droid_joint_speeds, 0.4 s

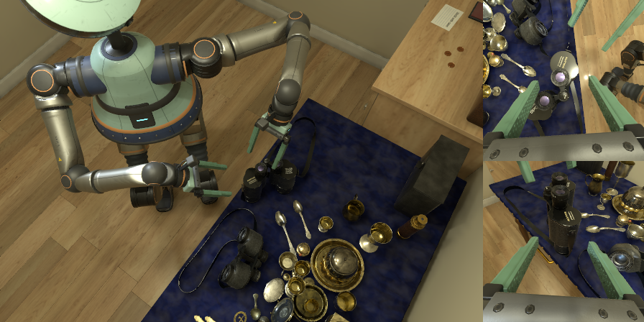R joints 55 1 -64 94 -114 58 -14, 373 228 152, 0 83 -56, 100 0 0, 80. L joints 80 105 -68 126 -69 71 -25, 341 352 208, 34 -35 -87, -72 -69 -1, 80. Torso joints 297. Camera 830 223 1205, -44 6 -90, 17 98 -2

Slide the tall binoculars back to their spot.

[0.00, 0.00, 0.00, 0.00, 0.00, 0.00, 0.00, 0.00, -0.30, -0.20, -0.25, 0.15, -0.57, -0.53, 0.55, 0.00, 0.000]
